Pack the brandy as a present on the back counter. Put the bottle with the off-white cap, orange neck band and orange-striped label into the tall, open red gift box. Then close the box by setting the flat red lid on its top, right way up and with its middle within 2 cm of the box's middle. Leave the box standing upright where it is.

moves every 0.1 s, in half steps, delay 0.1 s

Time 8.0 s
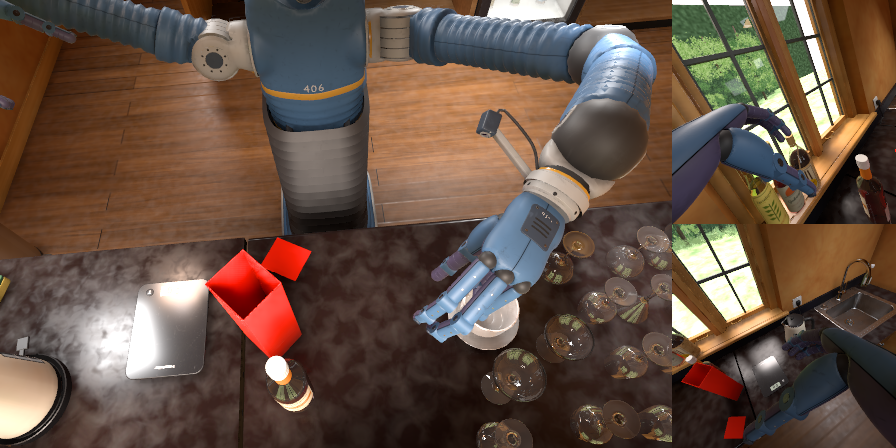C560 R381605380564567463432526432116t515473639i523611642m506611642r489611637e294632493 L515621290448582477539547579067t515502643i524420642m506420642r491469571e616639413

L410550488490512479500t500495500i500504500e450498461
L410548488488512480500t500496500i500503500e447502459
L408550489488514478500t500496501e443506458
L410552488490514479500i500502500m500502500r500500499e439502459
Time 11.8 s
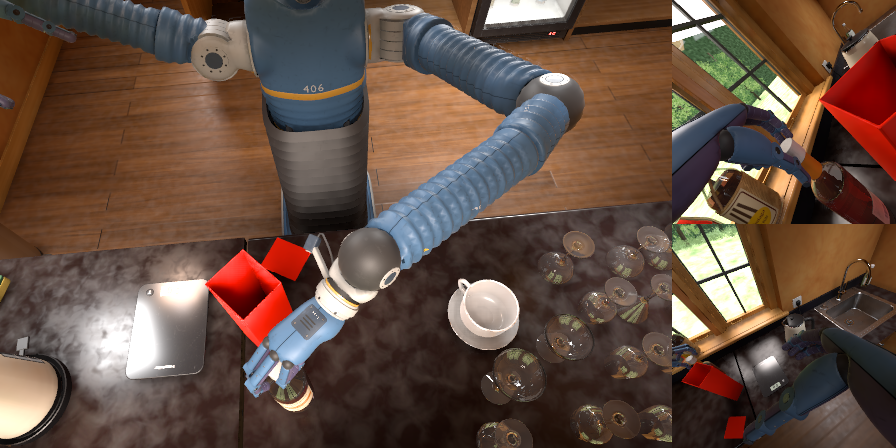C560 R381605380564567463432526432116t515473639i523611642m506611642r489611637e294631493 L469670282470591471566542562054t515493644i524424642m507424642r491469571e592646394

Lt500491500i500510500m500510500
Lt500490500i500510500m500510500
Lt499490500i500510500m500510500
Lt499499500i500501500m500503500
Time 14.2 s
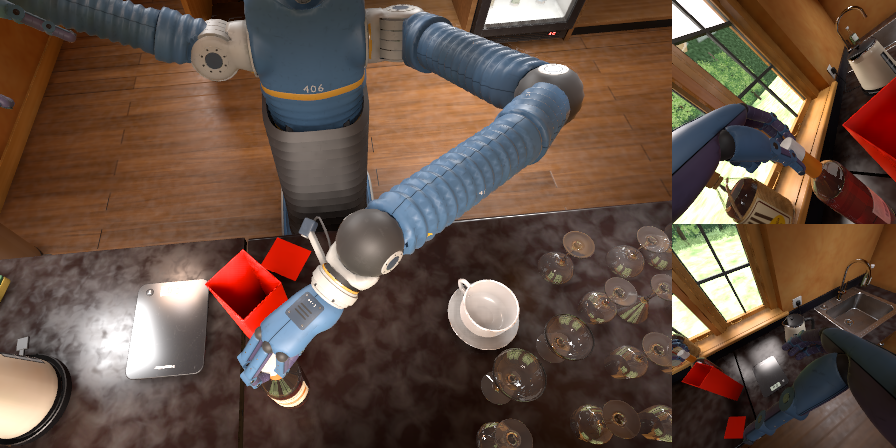C560 R381605380564567462432526432116t515473639i523611642m506611642r489611637e294631493 L469653282470591471565542564028t514478646i525434642m506435642r491464558e589639395

L503382506500488500500e463444509
L499376506500486502500e458436514
L500374508498482500500e455432519
L500374510498480500500t506462495i496521492e451432519
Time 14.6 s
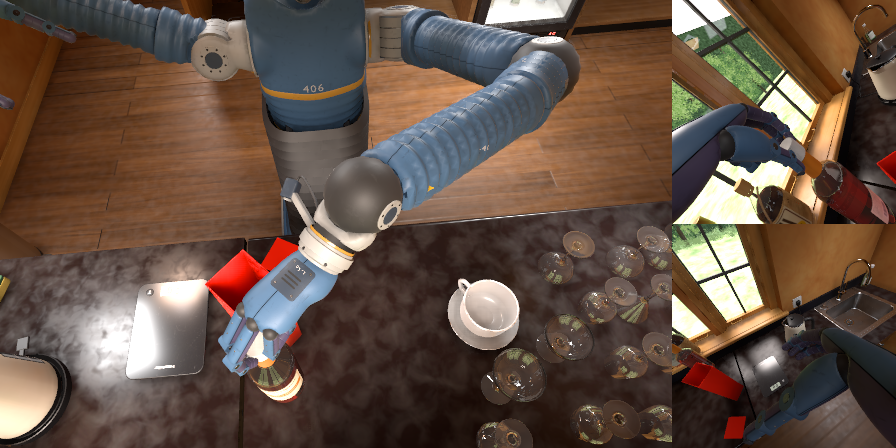C560 R381605380564567463432527432116t515473639i523611642m506611642r489611637e294631493 L469629283473591469558541570028t514478646i525434642m507435642r491464558e582626398

L502374510498478500500e447432522
L500378510498476500500e443432523
L499382514500474500500e438434526
L492392524500474500500e438436528
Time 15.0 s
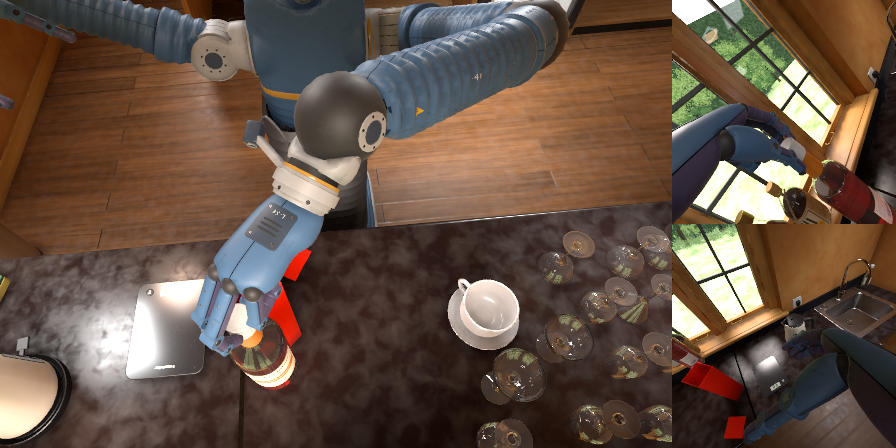C560 R381605380564567462432526432116t515473639i523611642m506611642r489611637e294631493 L468605284478591465546541579029t515479645i525434642m507436642r491464558e571611404

L488408533498474500500e447440532
L482424544498472500500e452440538
L478440557498470500500e457440543
L472458568498468500500e460442546
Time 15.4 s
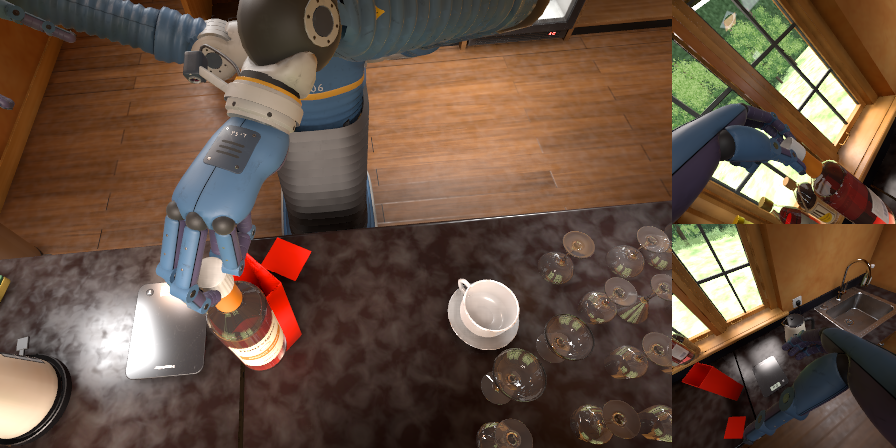C560 R381605380564567463432526432116t515473639i523611642m506611642r489611637e294631493 L465591292486591461529542586029t515479645i525434642m507436642r491464558e563598413

L468472577500468500500e461442550
L466482578500470500500e460448548
L469490573500474500500
L475494562500478500500e470482516
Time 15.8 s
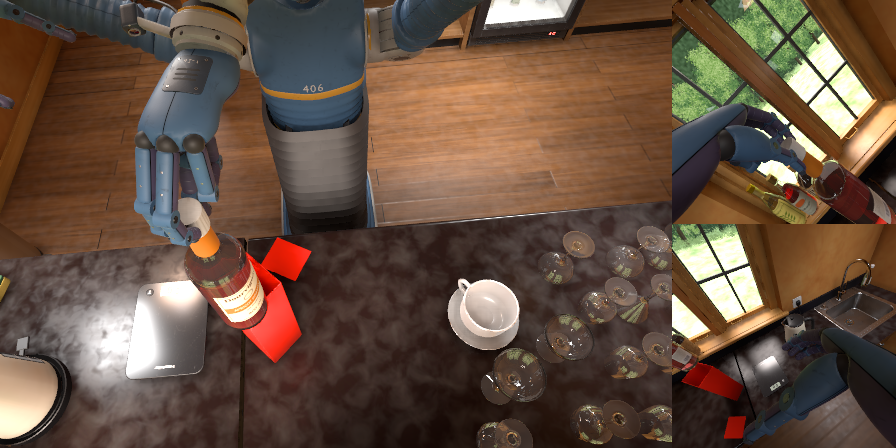C560 R381605380564567463432526432116t515473639i523611642m506611642r489611637e295631493 L458588306494591458510542590029t515479645i525434642m507436642r491464558e558586424

L479494551500482500500e476492502
L487492537500486500500
L493490526500492500500
L497490519500496500500
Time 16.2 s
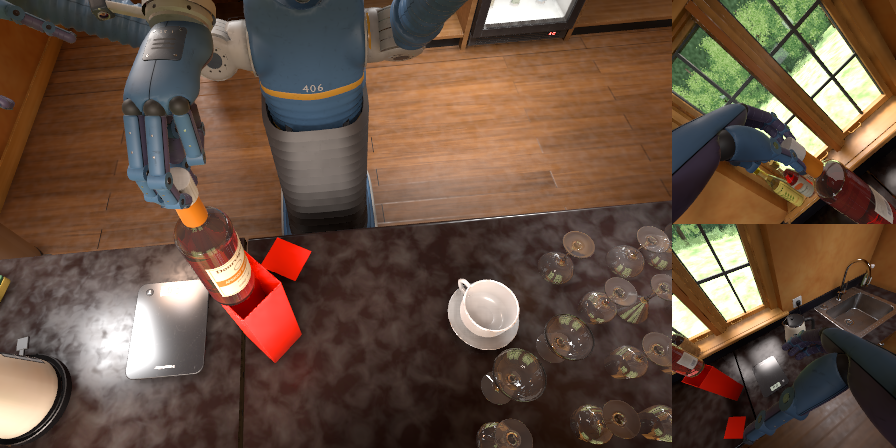C560 R381605380564567463432527432116t515473639i523611642m506611642r489611637e295631493 L454589314499591458501542591029t516479645i525434642m507436642r491464558e555584426

L500490510500498500500
hold
hold
hold
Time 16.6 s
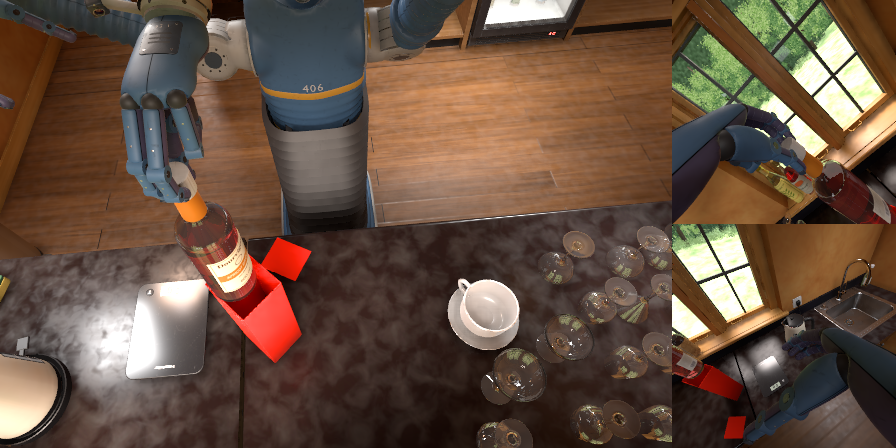C560 R381605380564567463432526432116t515473639i523611642m506611642r489611637e295631493 L454589314499591458500542591029t516479645i525434642m507436642r491464558e554584426

hold
hold
hold
L503492507
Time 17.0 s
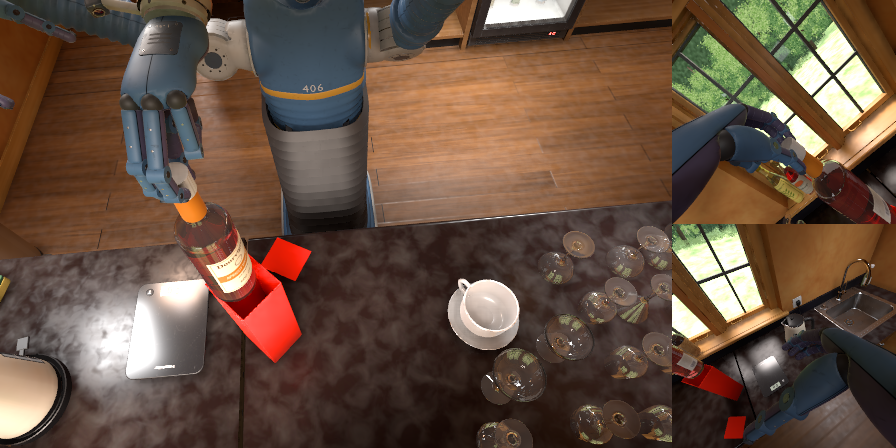C560 R381605380564567462432526432116t515473639i523611642m506611642r489611637e295631493 L454589314499591458500542591029t516479645i525434642m507436642r491464558e554584426

L505494507
L508496509
L508498509
L508500511
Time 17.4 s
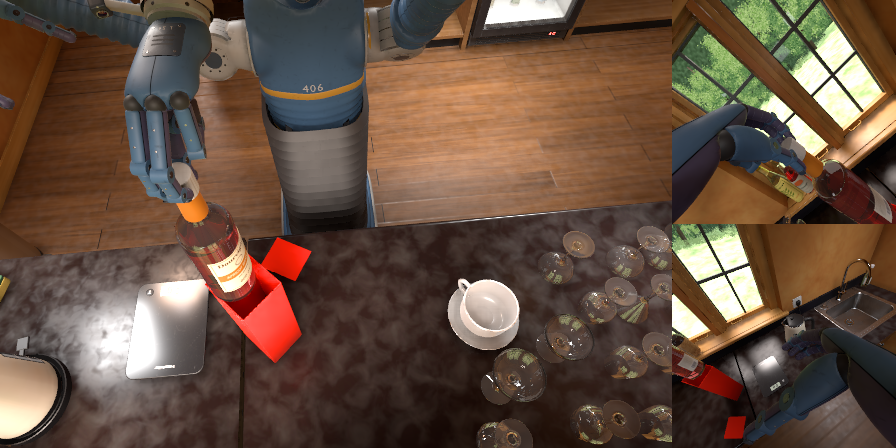C560 R381605380564567463432526432116t515473639i523611642m506611642r489611637e295631493 L455590315499591458500542591029t516479645i525434642m507436642r491464558e556584426

L508500511e505514485
L510500510e508520478
L510500508e506518478
L505496507
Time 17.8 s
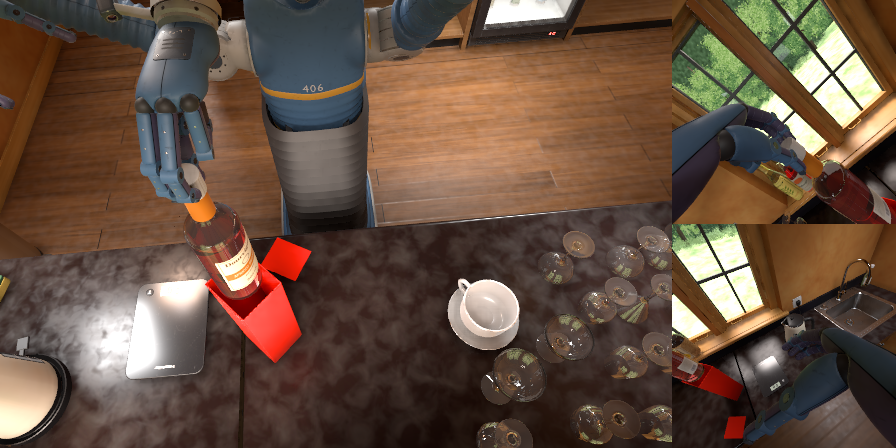C560 R381605380564567463432526432116t515473639i523611642m506611642r489611637e295631493 L456592316499591458500542591029t516479645i525434642m507436642r491464558e559587424

L504492509
hold
L503492506t505462495i496521492m499517492
hold
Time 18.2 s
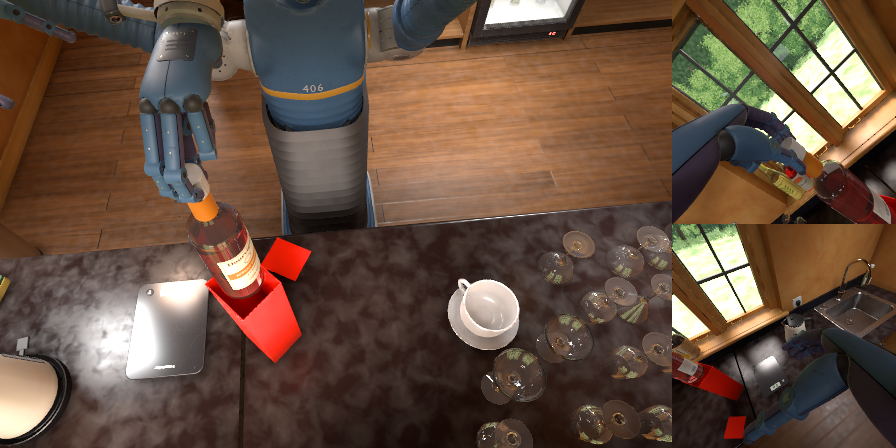C560 R381605380564567462432526432116t515473639i523611642m506611642r489611637e294631493 L456592317499591458500542591029t516479645i524434642m507436642r491464558e560587424

hold
hold
hold
L503492506
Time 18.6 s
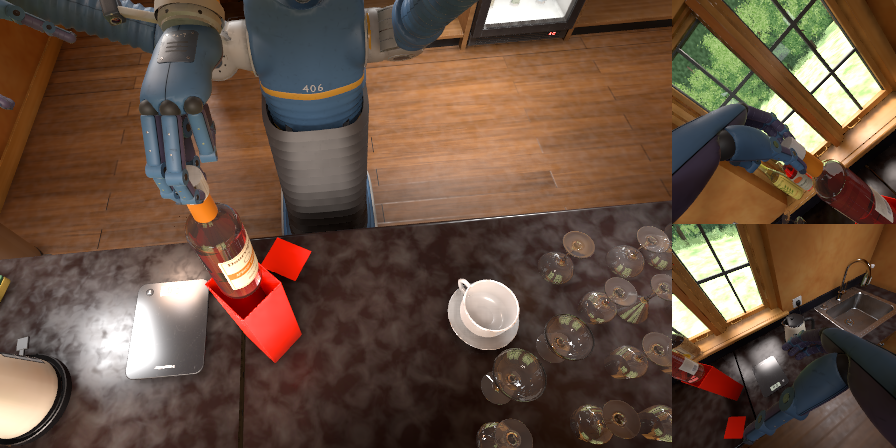C560 R381605380564567463432526432116t515473639i523611642m506611642r489611637e295631493 L456592316499591458500542591028t517478645i524433643m506436642r491464558e560587424

R503496504 L505496505t502463496
L505500505
L503502504
L503500504
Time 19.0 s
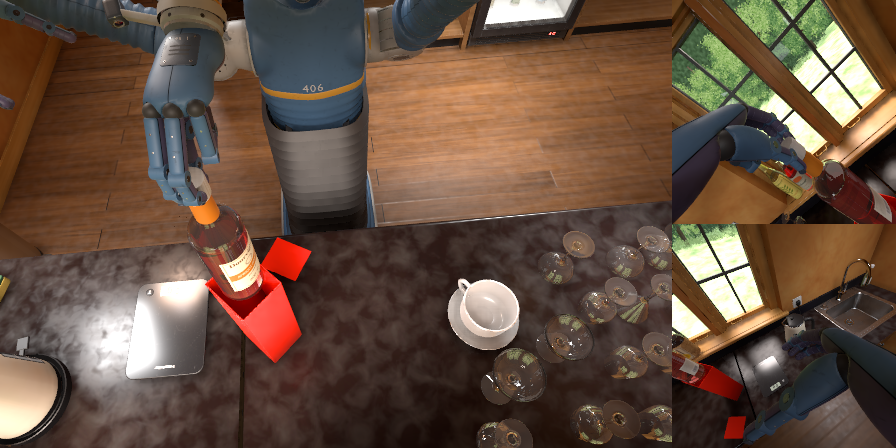C560 R381605380564567463432526432116t515473639i523611642m506611642r489611637e295631493 L456594316499591458500542591028t517478645i524433643m506436642r491464558e560587424

L503500506
L503500506
L503500506
hold
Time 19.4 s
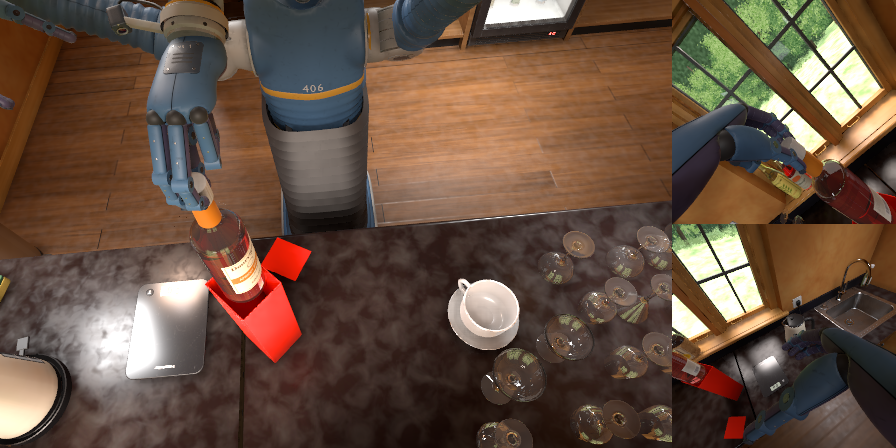C560 R381605380564567463432526432116t515473639i523611642m506611642r489611637e295631493 L456596316499591458500542591028t517478645i524434643m506436642r491464558e561588423

hold
Lt501463496
hold
hold
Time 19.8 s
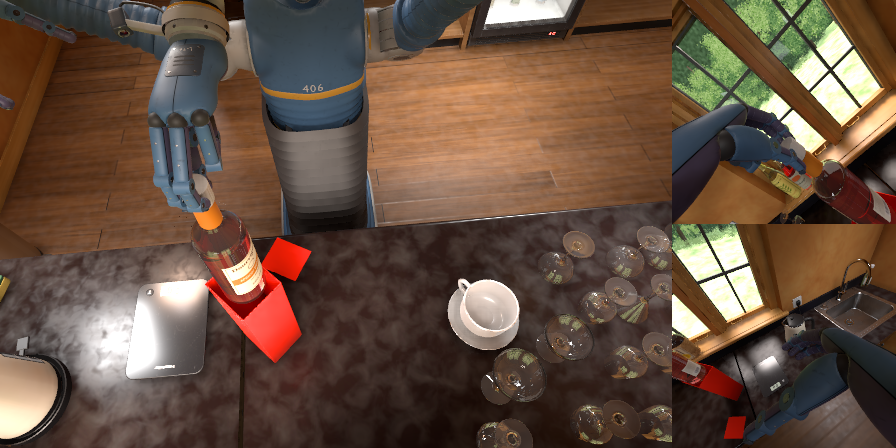C560 R381605380564567463432526432116t515473639i523611642m506611642r489611637e295631493 L456596316499591458500542591028t515478646i524434643m506436642r491464558e561588423

L503504504
L501520504
L500546502e502512487
L498568502e505514485
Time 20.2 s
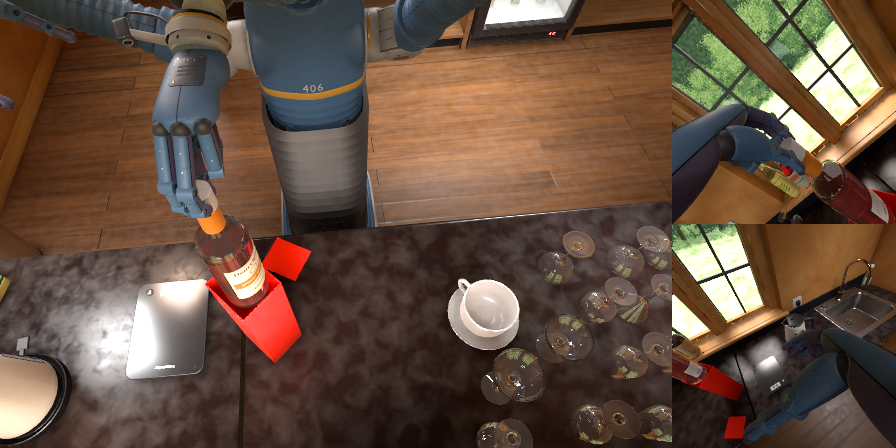C560 R381605380564567463432526432116t515473639i523611642m506611642r489611637e295631493 L456602316499591458500542591028t514478646i524434643m506436642r491464558e563589422

L498588502500500502500e508520480
L498596502502500502500e508524476
L500600500e505526473
L498598500e501526471
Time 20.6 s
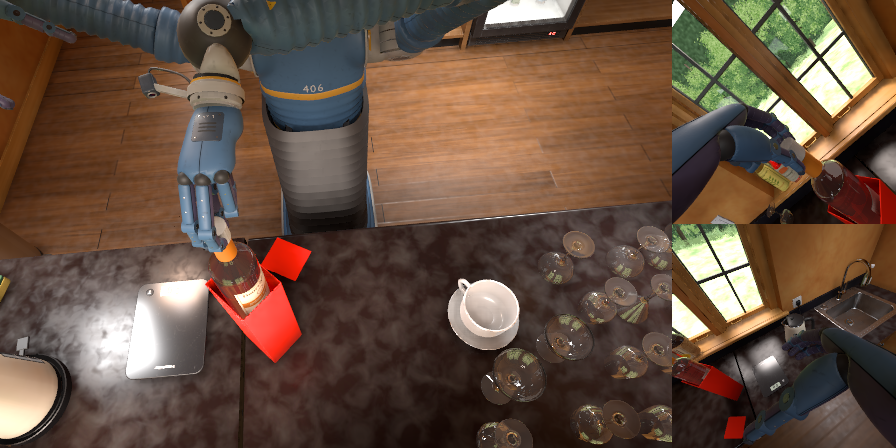C560 R381605380564567463432527432116t515473639i523611642m506611642r489611637e295631493 L455624315499591459500541591028t514478646i524434643m506436642r491464558e566593418

L498598502e501528471
L499600504502500500500t505463496m500516493e498530470
L501600504e498530468
L501598504e496530468
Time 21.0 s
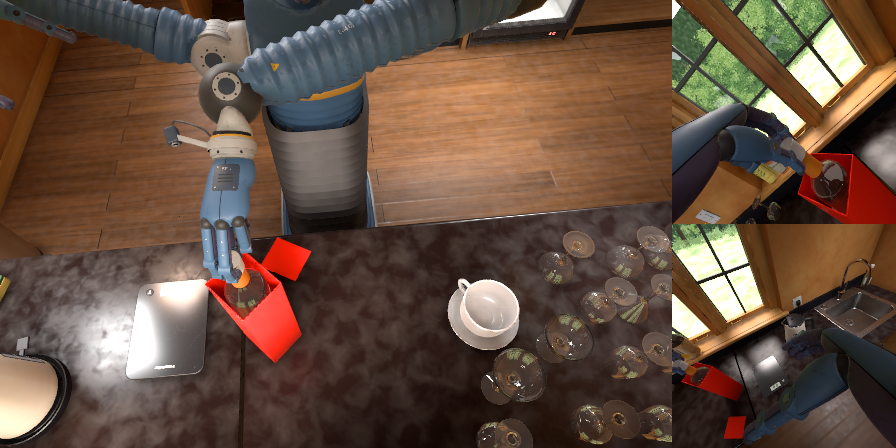C560 R381605380564567463432526432116t515473639i523611642m506611642r489611637e295631493 L454647315500592460500540592028t515478646i524434643m506436642r491464558e567599413

L503590504e494530471
L503578504e493530473
L503554504e494522479
L503534506e493516483
